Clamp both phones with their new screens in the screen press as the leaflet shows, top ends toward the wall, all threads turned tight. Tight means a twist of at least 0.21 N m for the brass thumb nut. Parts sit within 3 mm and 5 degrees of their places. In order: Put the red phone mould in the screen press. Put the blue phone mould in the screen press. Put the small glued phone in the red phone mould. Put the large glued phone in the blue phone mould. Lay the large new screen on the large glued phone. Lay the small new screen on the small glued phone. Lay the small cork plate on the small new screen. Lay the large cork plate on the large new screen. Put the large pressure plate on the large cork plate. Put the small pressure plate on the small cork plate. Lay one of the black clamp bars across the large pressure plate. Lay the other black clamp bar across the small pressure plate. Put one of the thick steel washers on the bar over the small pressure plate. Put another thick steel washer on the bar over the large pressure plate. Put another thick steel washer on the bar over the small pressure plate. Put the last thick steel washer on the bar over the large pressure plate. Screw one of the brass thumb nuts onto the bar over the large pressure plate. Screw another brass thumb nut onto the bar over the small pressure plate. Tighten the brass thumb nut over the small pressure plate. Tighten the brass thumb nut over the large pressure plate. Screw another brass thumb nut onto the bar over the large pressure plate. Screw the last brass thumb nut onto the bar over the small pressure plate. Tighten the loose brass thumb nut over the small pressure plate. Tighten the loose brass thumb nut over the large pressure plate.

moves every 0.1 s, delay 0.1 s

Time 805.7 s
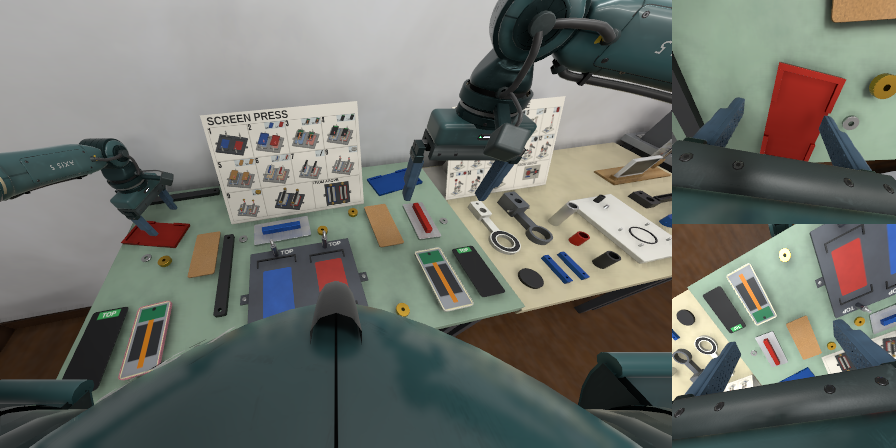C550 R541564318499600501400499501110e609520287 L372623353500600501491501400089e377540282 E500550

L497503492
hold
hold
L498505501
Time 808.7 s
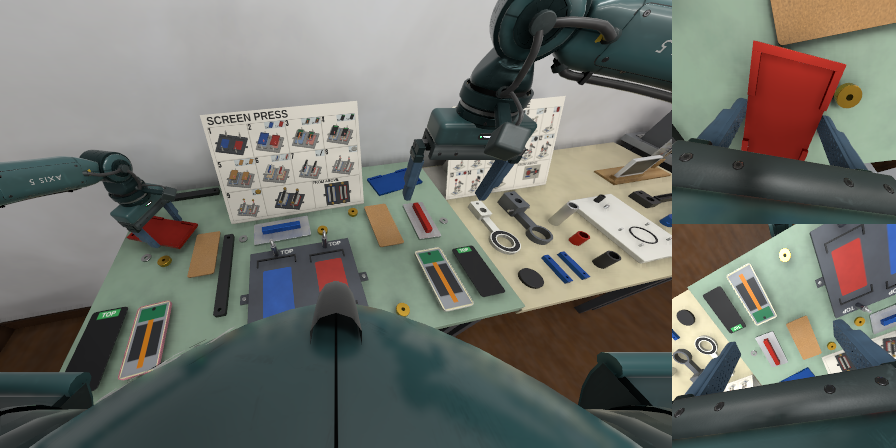C550 R541564318500600501400500501110e609520287 L382623346499600501477501403084e374537277 E500550

L511493496499504500500
L504497499500502500500
hold
hold
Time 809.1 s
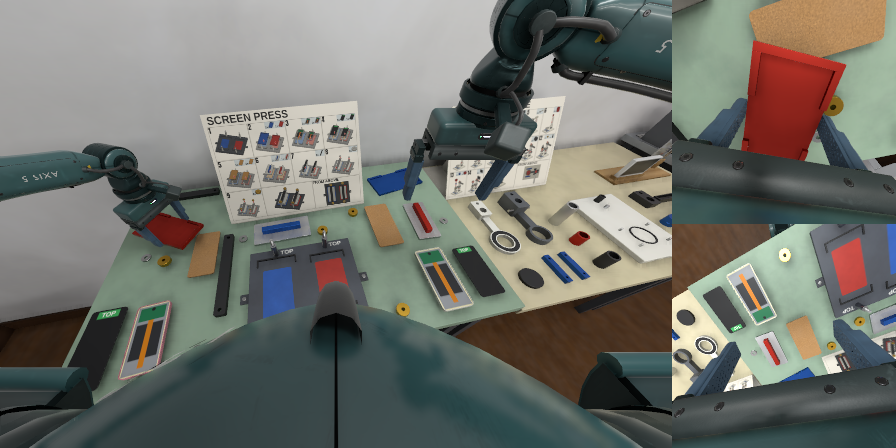C550 R541564318500600501400500501110e609520287 L387619343500600500470500405084e373535275 E500550

hold
L500499500 B500499504
B502497515
B506494531
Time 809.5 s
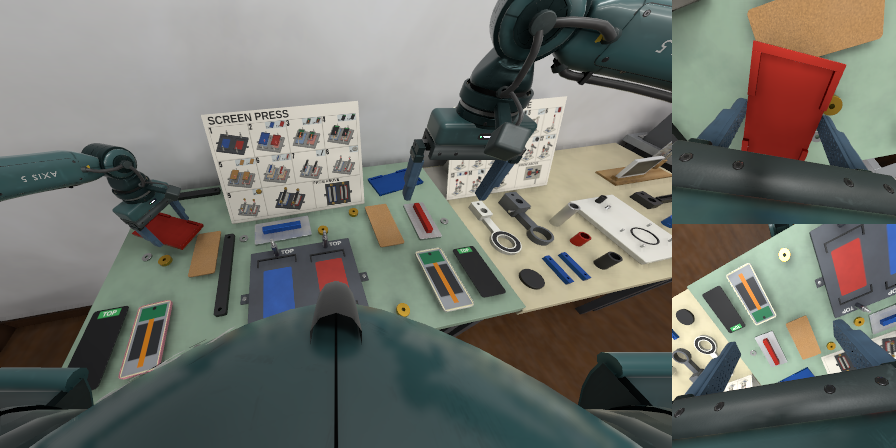C550 R541564318500600501400500501110e609520286 L387619343500600500470500405084e373536276 E500550

B509491547
B511488559
B512487566
B513486569
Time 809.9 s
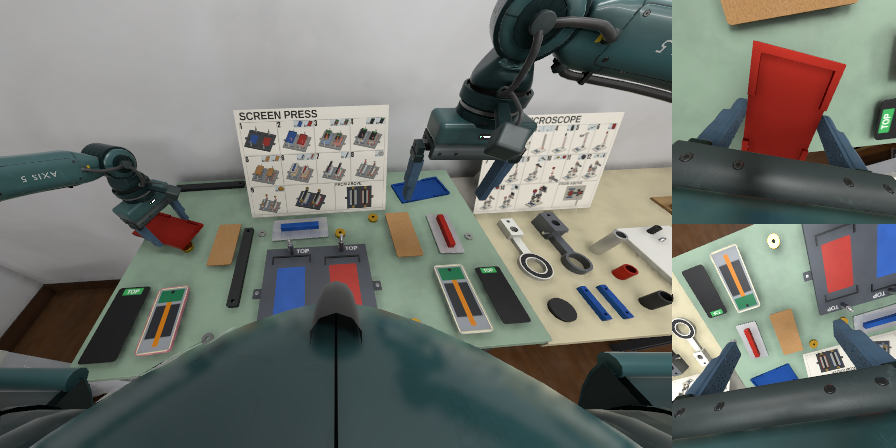C550 R541564318500600501400500501110e610520283 L387619343500600500470500405084e373536278 E500550

B513487567
B512488562
B510490551
B507492539
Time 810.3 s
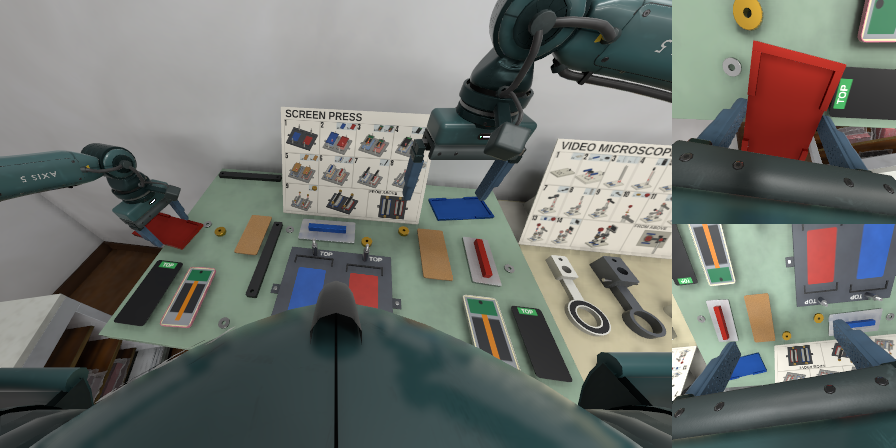C550 R541564318500600500400500501110e609520284 L387619343500600500470500405084e373536277 E500550

B504496523
hold
hold
hold
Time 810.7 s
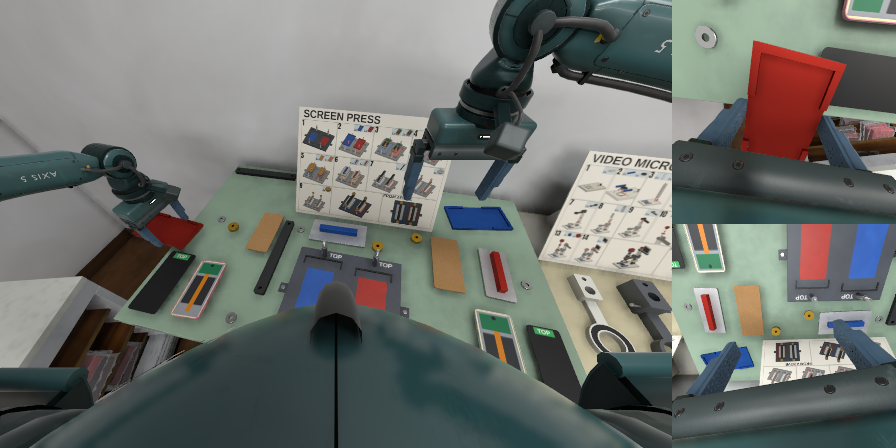C550 R541564318500600500400500501110e609520287 L387619343500600500470500405084e373536275 E500550

hold
hold
R504503503500508500487 L511498496500504500500
R510507506500517500500 L524496491500508500500
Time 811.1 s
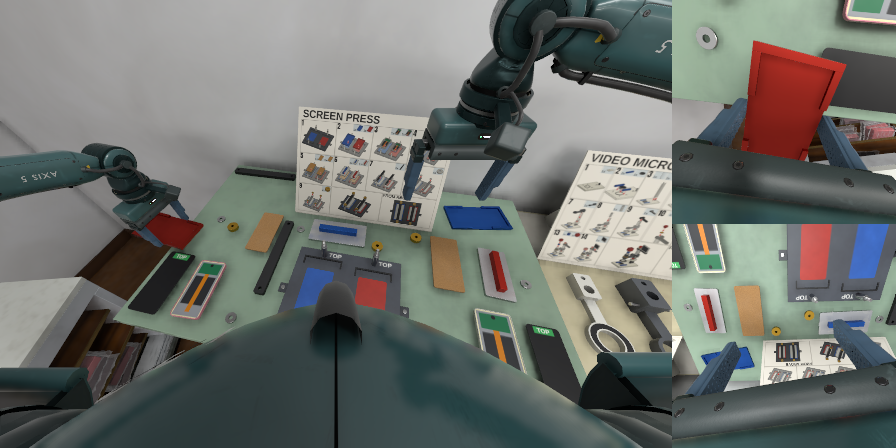C550 R541564318500600501400500502109e609520287 L387619343500600500469500405084e373536275 E500550

R515512509500527500500 L538494486500512500500
R518514511500533500500 L547493482500515500500
R519515512500536500500 L551493480500517500500
R520516513500537499500e508504492 L552493480500517499500e505493508
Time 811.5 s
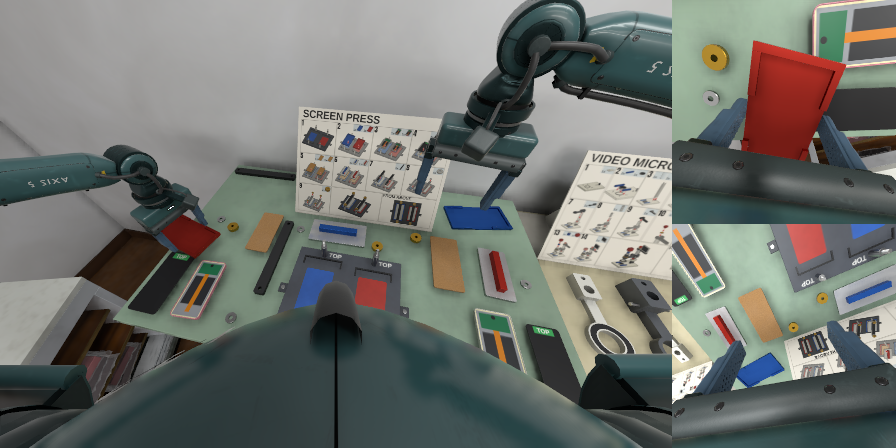C550 R548569322500600500410500543097e612522285 L405617337500600501451500413084e372534274 E500550

R520516512500537499500 L553493480499517499500
R520515513501537500500 L553493480499517500500
R519515512501537500500 L552493480500517500500
R520516513500537500500 L552492480500517499500
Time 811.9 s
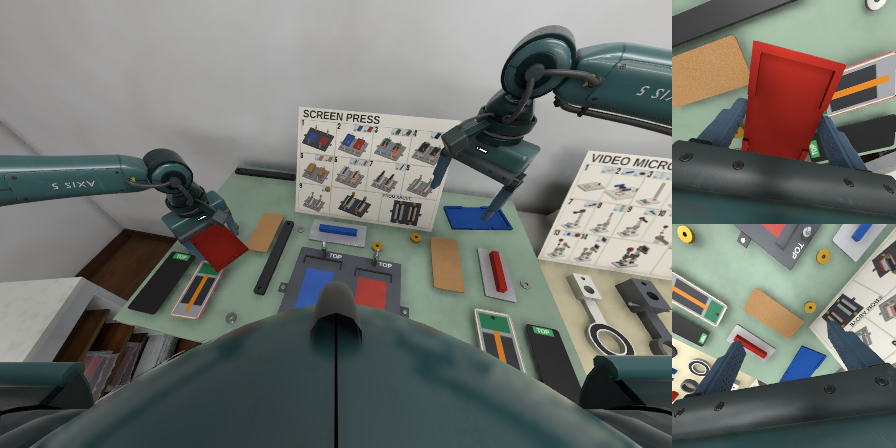C550 R556576327500600500446500584097e615525281 L427614328500600500431500428084e375532279 E500550

R519516512500537500500 L552493480500517499500e521493524
R519515512500536499500e503502496 L552493481500517500500
R519516512500537499500 L553492480500517500500
R519515513501537500500 L552492480500517500500
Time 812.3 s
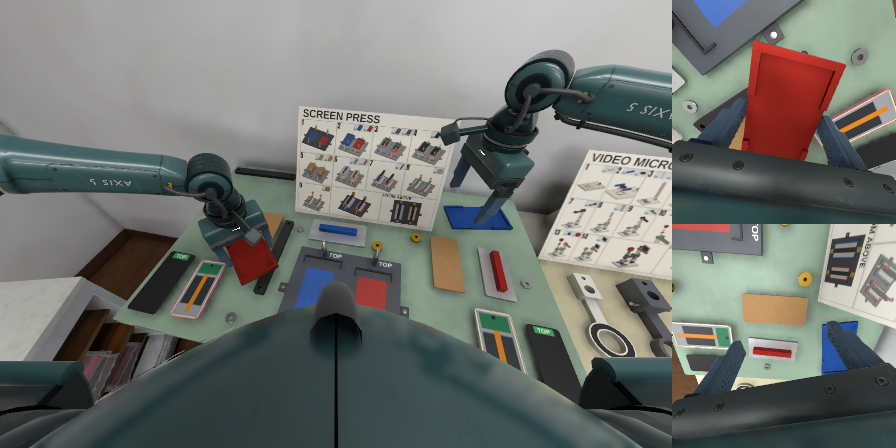C550 R565583333500600500499500600097e617527279 L450611319500600500414500448084e384529290 E500550

R519516513501537500500 L552493480500517500500
R519516513500537500500 L552493481500517499500
R519515513500537500500 L552493480499517499500e545496525
R519515513500536499500 L551493480500517500500e546494522
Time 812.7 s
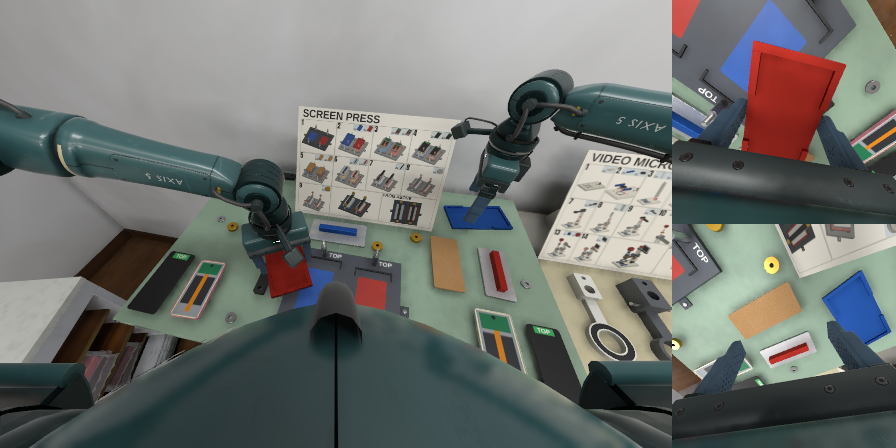C550 R573589338500600500552500585097e618530279 L472608310500600500404500472084e400528302 E500550

R519515513500537499500 L552493480500517499500e550497519
R519516513500537500500 L552493481500517499500
R519515513501537500500 L552494481500517500500
R519516513501537500500 L552498480500517500500
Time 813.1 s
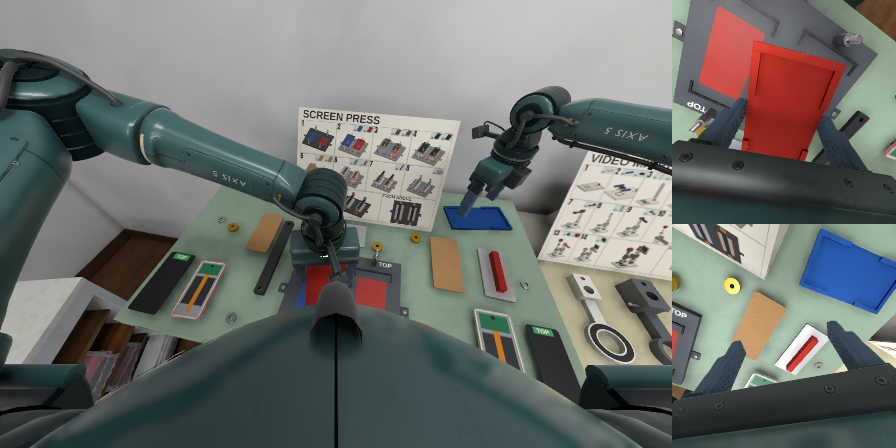C550 R581597344500600499589501545097e617532279 L495606302500600500400500497084e422527310 E500550

R519515513501536499500 L549508482500516499500
R519515513500537499500 L542518484500514499500
R519515514500537500500e496503505 L525524490500509499500
R519516514501537500500e495502507 L510525496
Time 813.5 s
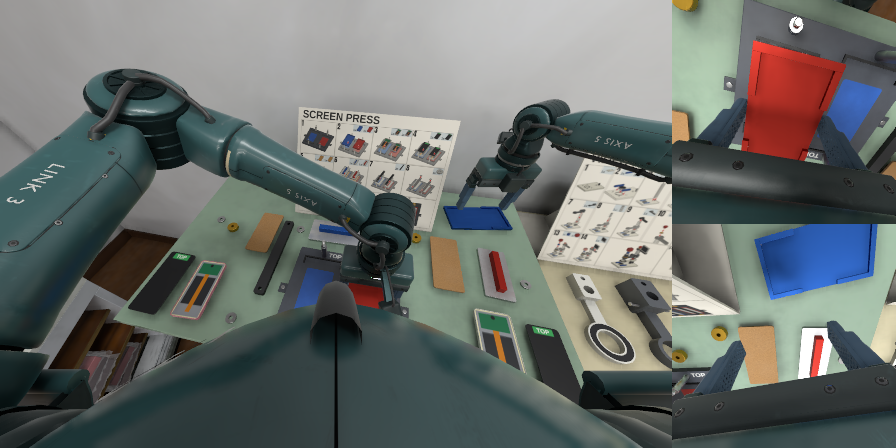C550 R590603350500600499600500491097e616535281 L515611294500600500402500520084e444531313 E500550

R519515514501537499500 L502516500e505506500
R519515513500536500500
R519516513500536500500 L499500501501500500500
R519516513500537499500 L499500500
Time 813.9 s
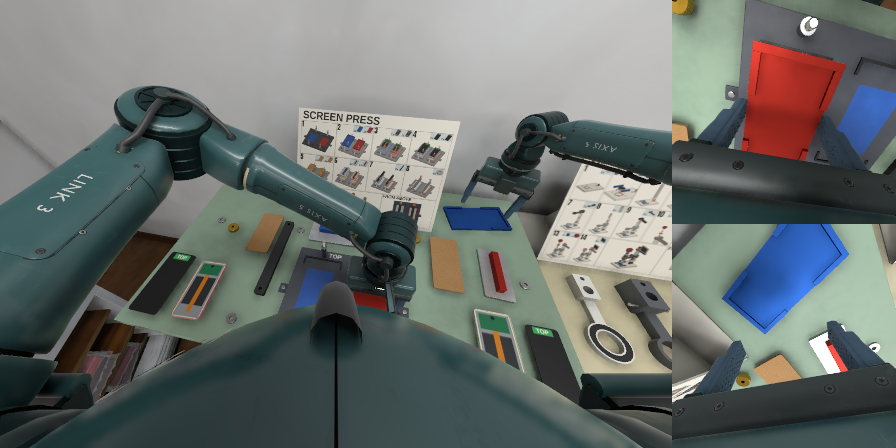C550 R598611356499600500580501440097e614537284 L516617294501600500402501521084e448535313 E500550

R519515513501537499500
R520515513501537499500
R520516513500536500500
R519517513500535500500
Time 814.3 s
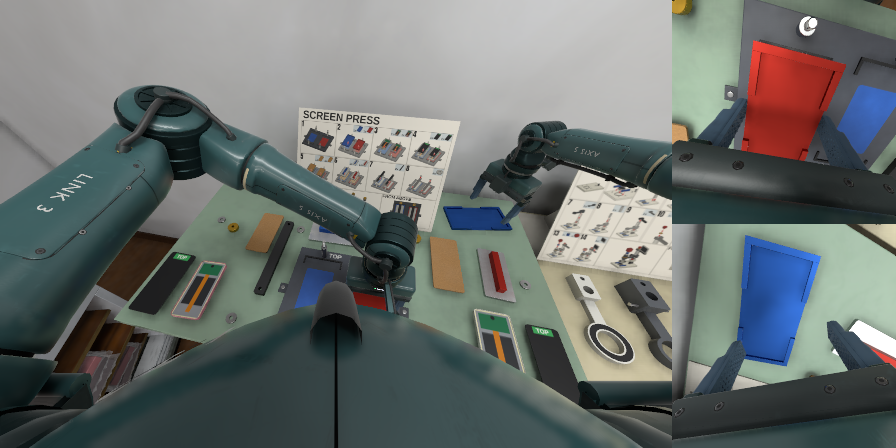C550 R607617361500600500536500407097e610541289 L516617294500600501402500521084e448535313 E500550

R516517510501529499500
R511514507501520499500
R506508503500510500500
R501502501500503500500
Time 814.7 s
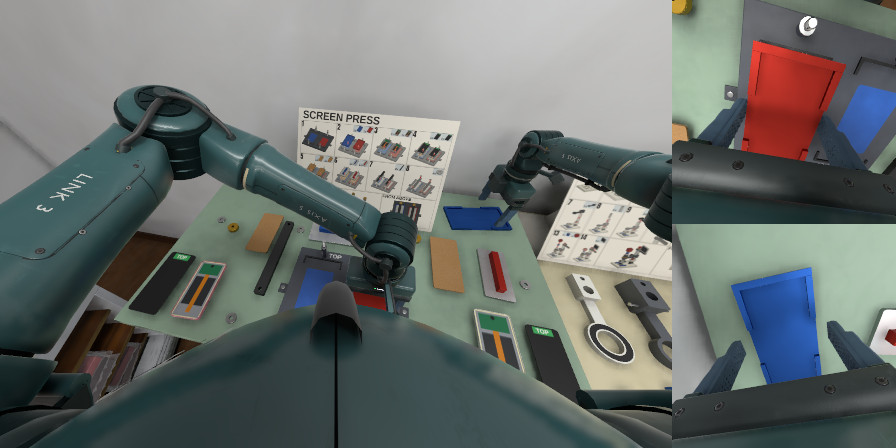C550 R613624365500600500498500400097e604547294 L516617294500600501402500521084e448535313 E500550

R500500500
hold
hold
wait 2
L501499501
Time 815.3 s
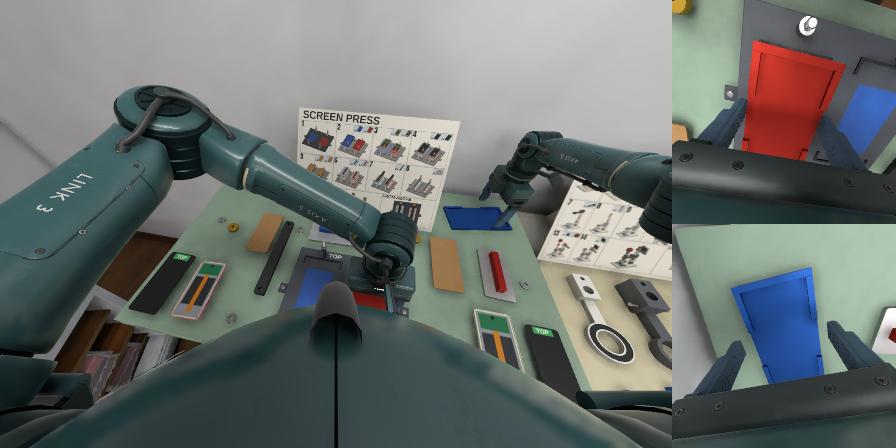C550 R613624365500600501497501400097e604547294 L516617294500600500402500521084e448535313 E500550

hold
hold
hold
L500503500
R500501500 L499507500501500501500
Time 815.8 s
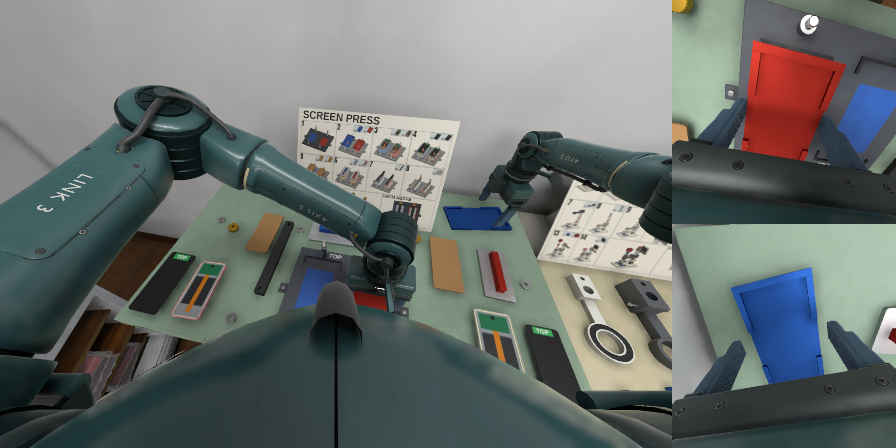C550 R613624365500600501498501400097e604547294 L516617294500600500402500521084e448535313 E500550

R499502500 L499513501502500502500
R499503500 L499517502502500502500
R499504500 L499518502502500502500
R498505501 L499515502
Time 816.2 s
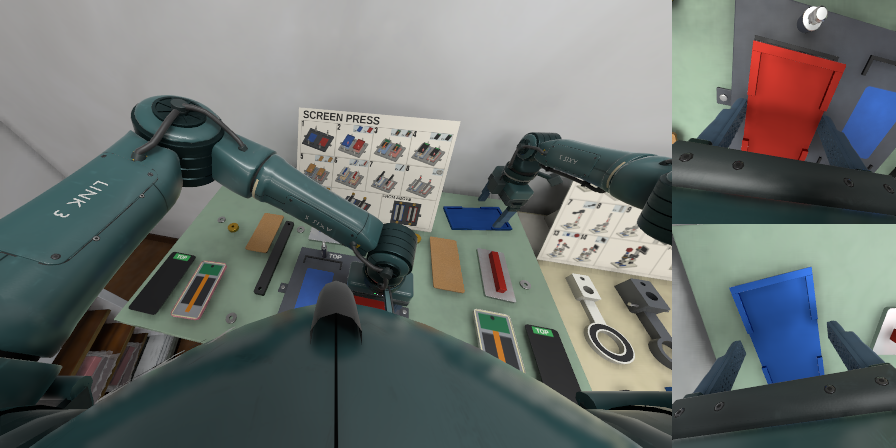C550 R613625365500600500498500400097e604547294 L516623295498600503402497521084e450538312 E500550

R497505501 L500510501501500501500
R497506500 L500506500
R498506500 L500503499
R499507500
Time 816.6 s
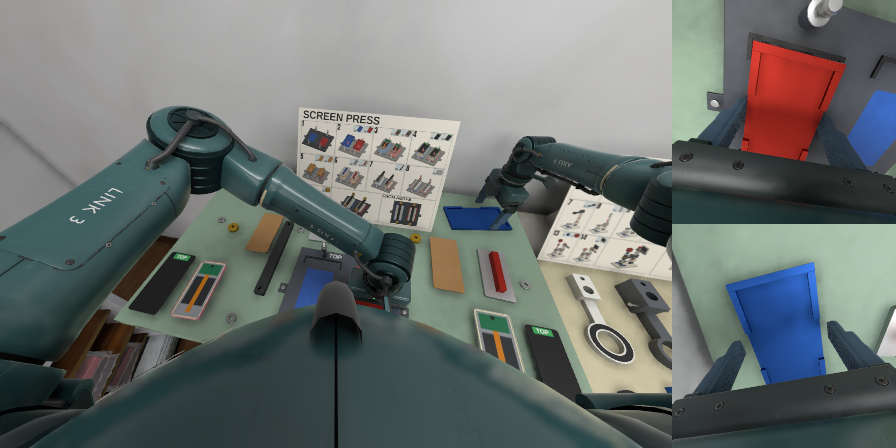C550 R612628365500600501498501400097e603549295 L515628295496600504402496521084e452541312 E500550

R499506500 L499500499
R500505500
R500504500 L500500499499500500500
R500505500 L500500499498500500500
